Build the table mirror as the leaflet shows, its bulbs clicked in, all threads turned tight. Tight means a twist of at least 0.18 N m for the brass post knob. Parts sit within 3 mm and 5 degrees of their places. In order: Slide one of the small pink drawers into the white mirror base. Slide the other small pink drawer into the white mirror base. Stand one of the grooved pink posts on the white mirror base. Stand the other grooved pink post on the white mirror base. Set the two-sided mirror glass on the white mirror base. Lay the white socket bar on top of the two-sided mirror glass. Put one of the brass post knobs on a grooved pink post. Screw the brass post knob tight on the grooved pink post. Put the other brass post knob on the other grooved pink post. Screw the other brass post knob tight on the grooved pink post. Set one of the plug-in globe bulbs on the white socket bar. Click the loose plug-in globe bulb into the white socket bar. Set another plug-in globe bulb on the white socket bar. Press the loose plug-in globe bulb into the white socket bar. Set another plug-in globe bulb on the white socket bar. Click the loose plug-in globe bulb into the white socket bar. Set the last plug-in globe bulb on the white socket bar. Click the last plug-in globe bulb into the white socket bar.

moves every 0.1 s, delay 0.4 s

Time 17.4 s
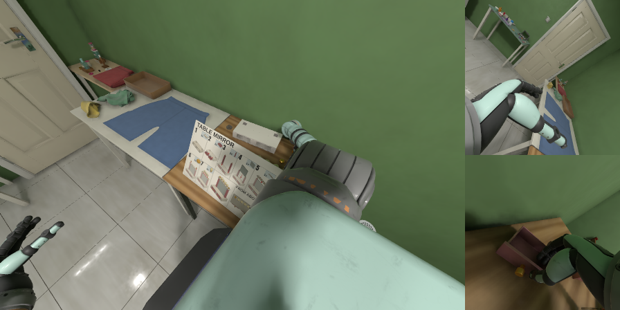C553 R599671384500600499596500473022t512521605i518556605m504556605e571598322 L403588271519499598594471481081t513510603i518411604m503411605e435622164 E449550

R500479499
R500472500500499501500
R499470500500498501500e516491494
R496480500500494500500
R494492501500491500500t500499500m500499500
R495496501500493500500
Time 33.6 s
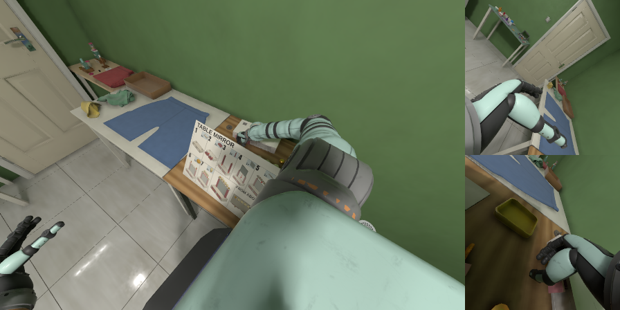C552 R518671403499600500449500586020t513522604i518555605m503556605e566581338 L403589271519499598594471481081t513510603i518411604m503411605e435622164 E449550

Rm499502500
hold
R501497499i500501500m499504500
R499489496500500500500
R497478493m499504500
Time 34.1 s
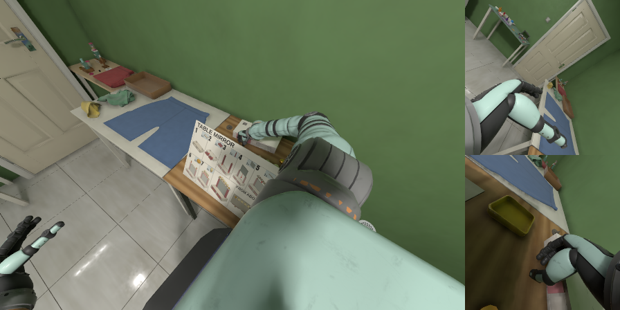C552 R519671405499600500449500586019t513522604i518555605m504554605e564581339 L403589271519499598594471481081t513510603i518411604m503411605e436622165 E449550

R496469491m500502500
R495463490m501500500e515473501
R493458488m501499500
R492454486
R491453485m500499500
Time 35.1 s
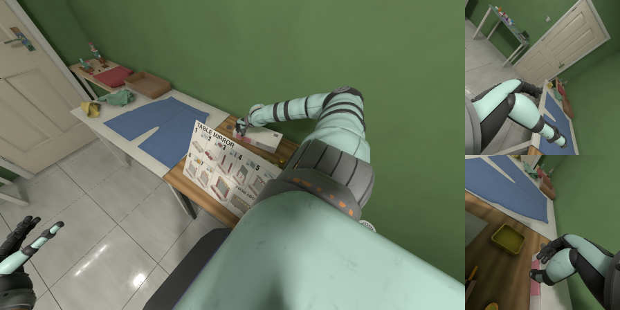C553 R513639396500600500449500586021t513523604i518556605m503557605e575556338 L403588271519499598594471481081t513510603i518411604m503411605e435622164 E449550

R495473491
R497483494
R499491497
hold
hold
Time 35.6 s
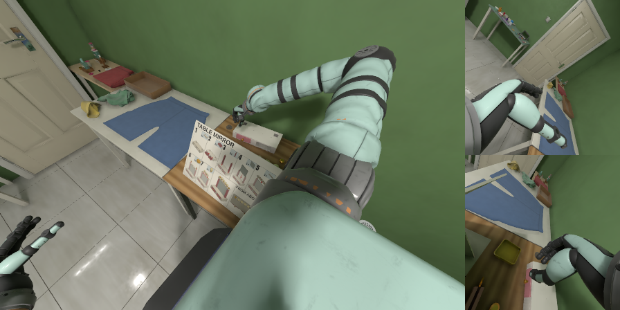C552 R509619390500600500449500586021t513523604i518556605m503557605e574535337 L403589271519499598594471481081t513510603i518411604m503411605e435622164 E449550

hold
R498499498
R495502498500501501500
R491505499500503503500
R490507500499506505500e508529501
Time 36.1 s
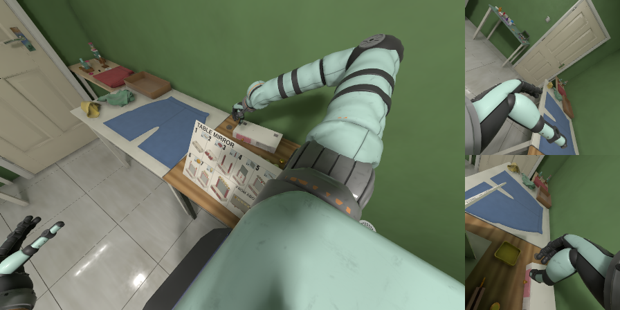C553 R509618389500600500449500586021t513523604i518556605m503557605e573532337 L403588271519499598594471481081t513510603i518411604m503411605e435622164 E449550

R491508502499510507500e511541499
R498509505499514509500e516550493
R509508509499519509500e518555486
R526508513499525509500e520558477
R547509516499531508500e521560467
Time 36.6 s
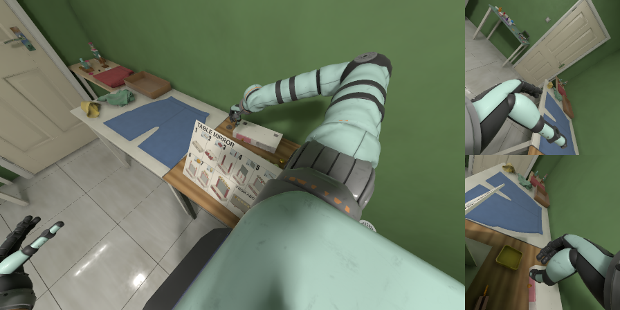C553 R505621390492600499457498590021t513523604i518556605m503557605e577545337 L403588271519499598594471481081t513510603i518411604m503411605e435622164 E449550

R572514514498537506500e522559456
R598518506497543503500e521554446
R619521491496547500500e518547438
R633524471494548498500e515539433
R636523451493548495500e510530432
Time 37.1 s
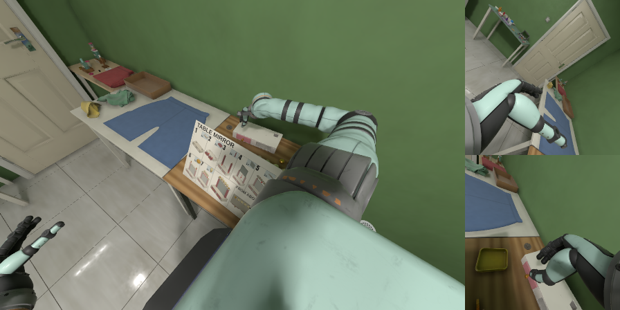C553 R524628397477597504509498600021t513523604i518556605m503557605e587577322 L403589271519499598594471481081t513510603i518411604m503411605e435622164 E449550

R630519433492546492500e505522436
R616513422491541492500e501515441
R596508421492536492500e499509449
R571503429493529492500e497505461
R547499446494520494500e496503473
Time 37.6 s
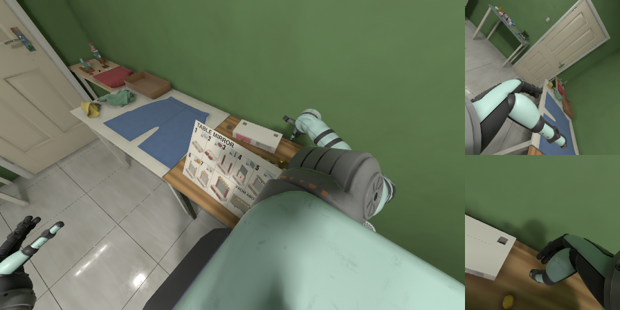C552 R594640377487599509583506556021t513523604i518556605m503557605e594596286 L403588271519499598594471481081t513510603i518411604m503411605e435622164 E449550

R525498468496511496500
R508499489
R500499499499501499500
hold
hold
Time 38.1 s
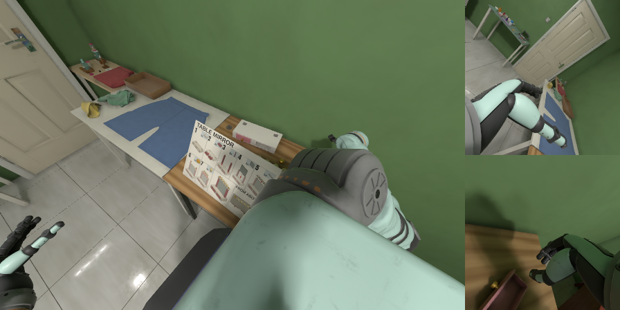C552 R630643343499600501599501511021t513523604i518556605m503557605e592598267 L403588271519499598594471481081t513510603i518411604m503411605e435622165 E449550

hold
hold
R498498501
R498498502
hold
hold
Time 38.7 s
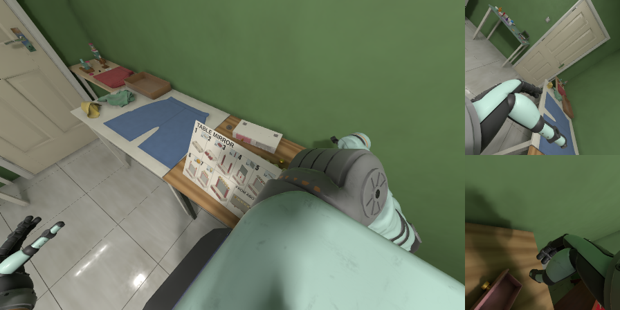C552 R630643343500600500599500510021t513523604i518556605m503557605e593598267 L403589271519499598594471481081t513510603i518411604m503411605e435622165 E449550

hold
R499509500
R499522500
R498529500
R498531499
R499525499
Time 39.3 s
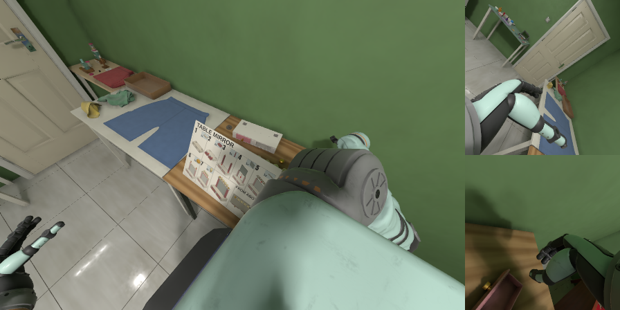C552 R630643343500600500599500510021t513523604i518556605m503557605e592598267 L403589271519499598594471481081t513510603i518411604m503411605e435622165 E449550

R499516500
R499507499501499499500
hold
R500498499500500500500
hold
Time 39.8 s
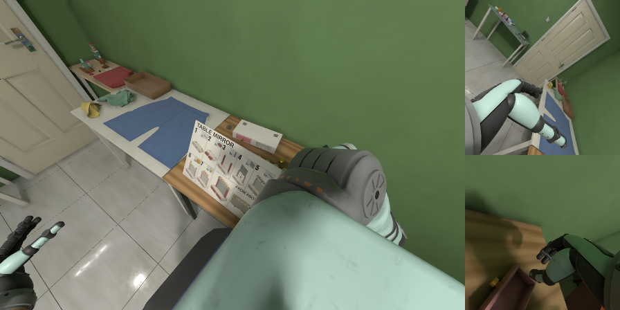C552 R630659343500600500599500511021t513523604i518556605m503557605e589603269 L403589271519499598594471481081t513510603i518411604m503411605e435622165 E449550

hold
R499498500
hold
R499504500
R499514500
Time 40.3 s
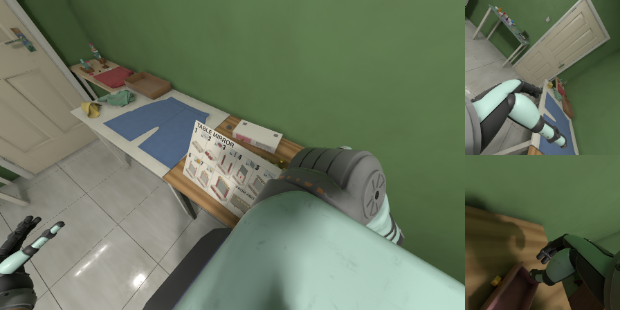C552 R630660343500600500599500511021t513523604i518556605m503557605e589603269 L403589271519499598594471481081t513510603i518411604m503411605e435622165 E449550

R499519500
R499519500
R499516500
R499513500
R499508500
hold
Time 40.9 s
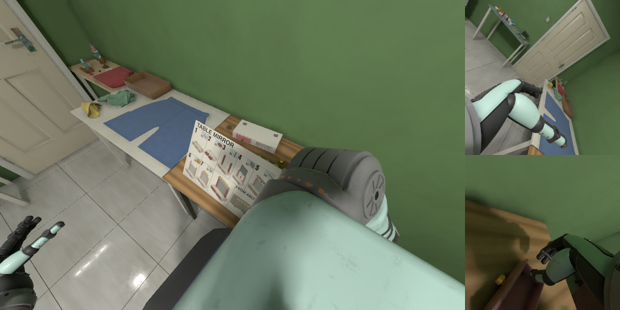C552 R630667343500600500599500511021t513523604i518556605m503557605e587605271 L403589271519499598594471481081t513510603i518411604m503411605e435622165 E449550

hold
hold
hold
R500499499
hold
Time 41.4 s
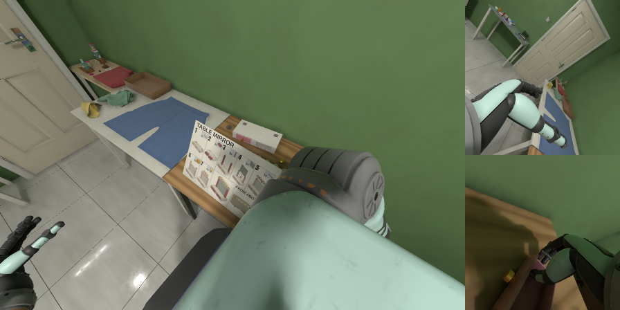C552 R630672343500600500599500511021t513523604i518556605m503557605e586606272 L403589271519499598594471481081t513510603i518411604m503411605e435622165 E449550

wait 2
Rt499504500i500496500m500495500
R500498500
Ri500496500m500495500
Rt500503500i500496500m500495500
Rt500503500i500496500m500495500
Rt500503500i500496500m500495500
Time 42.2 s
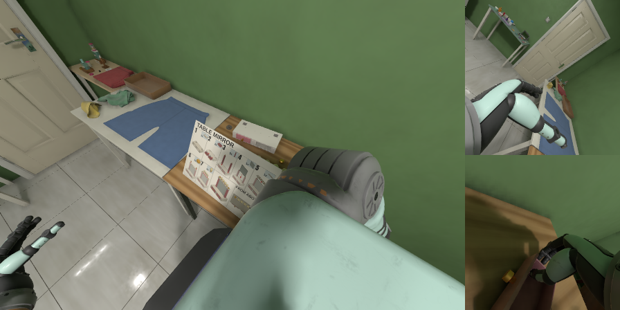C552 R630673343500600500599500511016t513525604i518554605m503554605e586606272 L403589271519499598594471481081t513510603i518411604m503411605e435622165 E449550

Rt500503500i500496500m500495500
Rt500503500i500495500m500495500
Rt500504500i500495500m500495500
Rt500504500i500495500
Rt501506498i500496498m500497498
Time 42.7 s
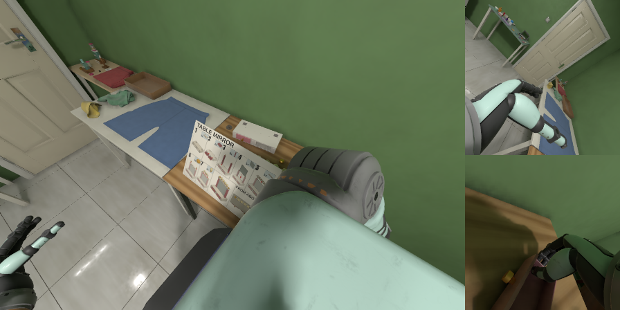C552 R630673343500600500599500511005t513529604i518548605m503546605e586606272 L403589271519499598594471481081t513510603i518411604m503411605e435622165 E449550

Rt503523489i499486492m501492495
Rt506536477i498477485m501487491
Rt506538473i499475483m501486491
Rt506537474i500474483m501486491
hold
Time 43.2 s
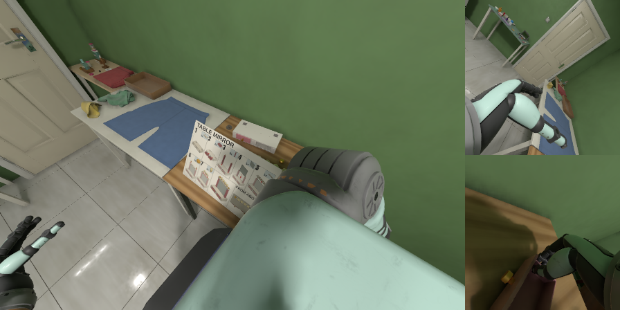C552 R630673343500600500599500511000t513532604i517543605m503543605e586606272 L403589271519499598594471481081t513510603i518411604m503411605e435622165 E449550

Rt505536475
hold
hold
R499489499e505496496
R499479499
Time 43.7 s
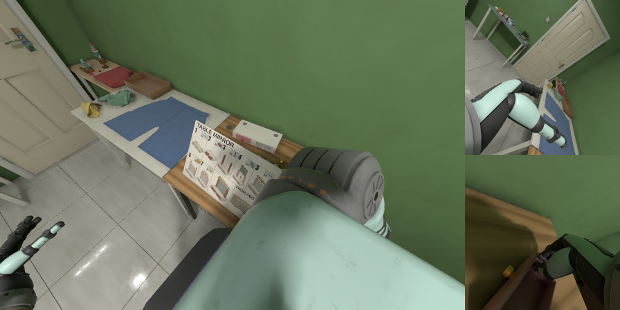C552 R630673343500600500599500511000t514534603i517543604m503542604e586606272 L403589271519499598594471481081t513510603i518411604m503411605e435622165 E449550

R498472500500499500500
R497465501500497500500
R494458502500492500500
R491451504500488500500e514481486
R489448505500485500500e517476487
R488447505500483500500
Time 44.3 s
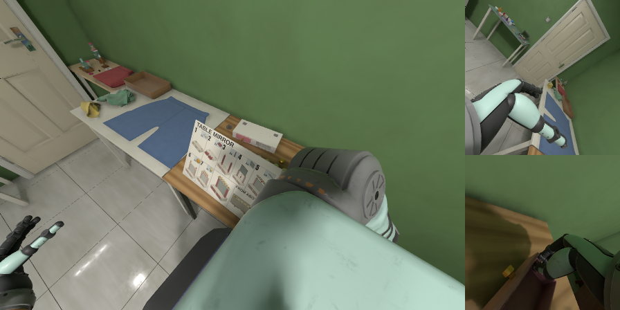C552 R630663343500600500599500512000t514534603i517543604m503542604e589602268 L403588271519499598594471481081t513510603i518411604m503411605e435622165 E449550

R485449507500482501500
R480451510500482501500e507489498
R475457514500482500500e504495504
R469465517500482500500e502499510
R463473521500482500500e499505516
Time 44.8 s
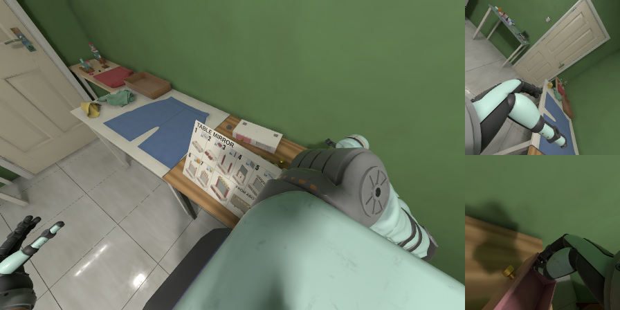C552 R625637346501600501593499538000t514534603i517543604m503542604e597590262 L403588271519499598594471481081t513510603i518411604m503411605e435622165 E449550

R458481523500482501500e499505520
R455488525500482501500t504536475
R454493526500483500500
R453496526500484500500
R453498525500485501500
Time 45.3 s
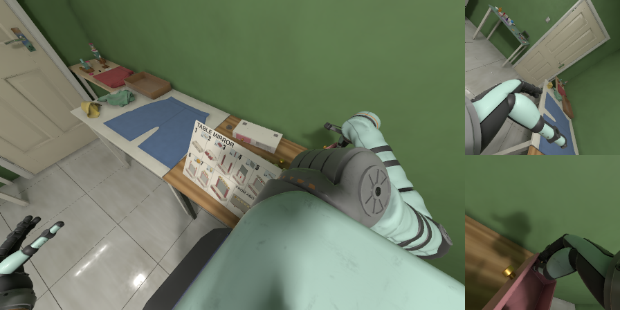C552 R609618355500600501574499567000t514534603i517543604m503542604e598591268 L403588271519499598594471481081t513510603i518411604m503411605e435622165 E449550

R453498525500485501500
R453498525500484500500e497496533
R454498524500483500500e496495532
R457498522500482501500
R462498519500481501500
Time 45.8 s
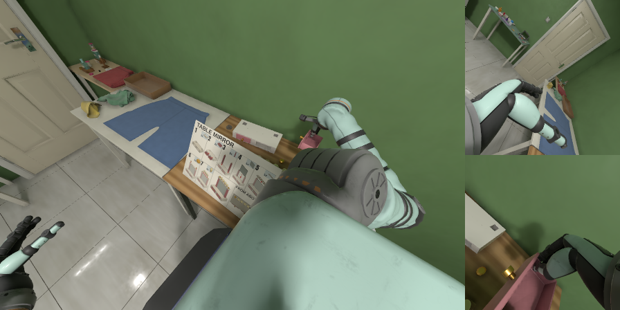C552 R583616370500600500550500587000t513534603i517543604m503542604e597592284 L403588271519499598594471481081t513510603i518411604m503411605e435622165 E449550

R467498516501481501500
R472498512501482501500
R476498509500482500500
R480498507500481500500
R483498505500482501500
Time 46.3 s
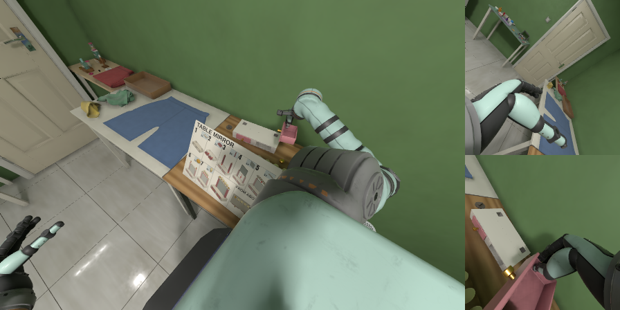C553 R561616383500600500518500598000t513534603i517543604m503542604e594590299 L403588271519499598594471481081t513510603i518411604m503411605e435622164 E449550

R486499503500482501500t503536475
R488500501501482500500
R489503501501482500500
R489506501500482501500
R490510502500481501500
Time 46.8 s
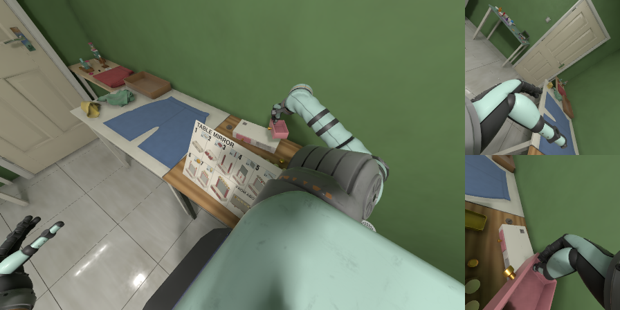C553 R549616388500600500483500599000t513534603i517543604m503542604e592589305 L403588271519499598594471481081t513510603i518411604m503411605e435622164 E449550

R490514502501481501500e491510503
R490518502501482501500
R490522502501482501500
R491527502501482501500
R492531502501482502500
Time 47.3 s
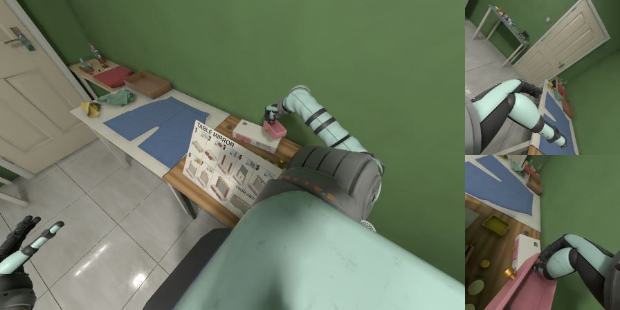C553 R543621389499600500450499586000t513534603i517543604m503542604e590591307 L403588271519499598594471481081t513510603i518411604m503411605e435622164 E449550

R492534502502482502500
R492537503502482501500e478518507
R493538503502482501500e475516510
R493538502502483501500e475513511
R494534501502488500500
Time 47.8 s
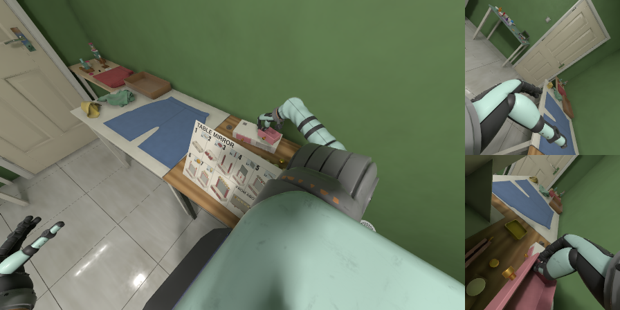C552 R538637391496600501423496564000t513534603i517543604m503542604e582598310 L403589271519499598594471481081t513510603i518411604m503411605e435622164 E449550

R496530500503494499500
R498526498504499498500
R499522498503501498500
R500517498503502498500
R500514498503502498500
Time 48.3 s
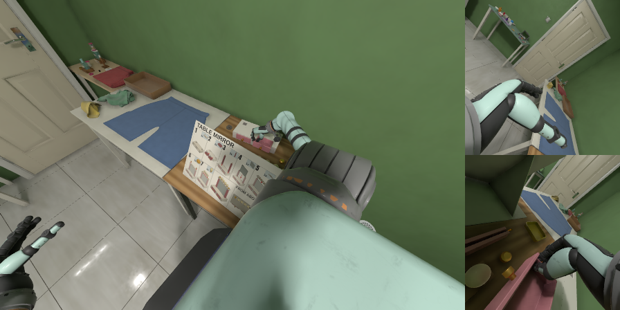C553 R535658393493600503409492540000t513534603i517543604m503542604e570606314 L403589271519499598594471481081t513510603i518411604m503411605e435622164 E449550

R500510498
R499505499501501499500
R499501499
hold
hold
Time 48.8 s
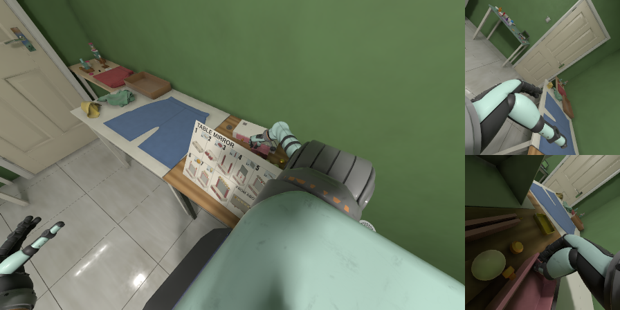C552 R534669393496600508409493541000t513534603i517543604m503542604e566609312 L403589271519499598594471481081t513510603i518411604m503411605e435622164 E449550

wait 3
R501498498
hold
R500498499
Rt502536475i498474483
hold
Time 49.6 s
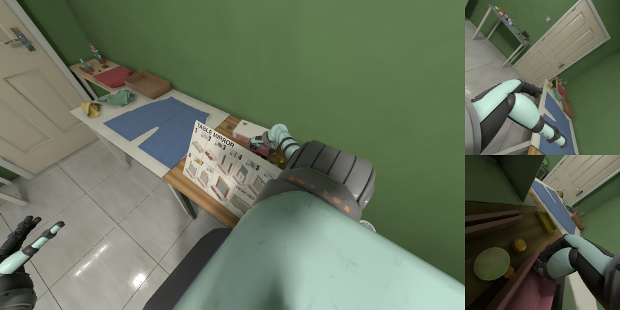C553 R534671393497600509409493542000t513534603i517543604m503542604e566610312 L403589271519499598594471481081t513510603i518411604m503411605e435622164 E449550

R501498503
R502498506501501500500
R500498506
R499499505
R500499503
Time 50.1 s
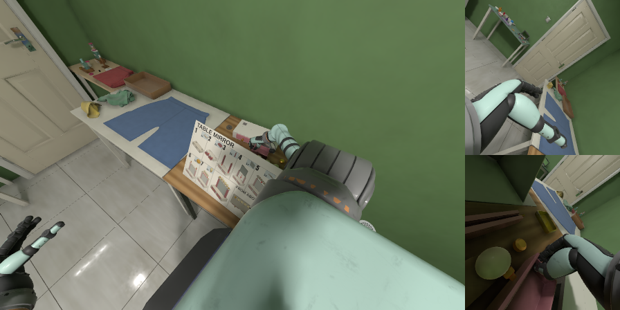C553 R534671393497600509409493542000t512534603i517543604m503542605e566610312 L403589271519499598594471481081t513510603i518411604m503411605e435622164 E449550

R500499503
R502498504499499500500
R504496505497498501500
R505496506496497502500
R505496507496497502500
